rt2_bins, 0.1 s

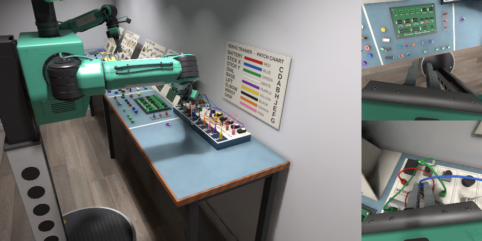R 735 88 80, 64 31 -70, 44 -90 0, 10. L 410 396 344, 13 -21 -97, -33 -93 16, 19. Base. Camera 27 -1152 669, 40 80 -44, 90 -44 0

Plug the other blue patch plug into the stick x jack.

0 128 128 124 128 128 128 255 128 128 128 128 128 128 211 128 128 128
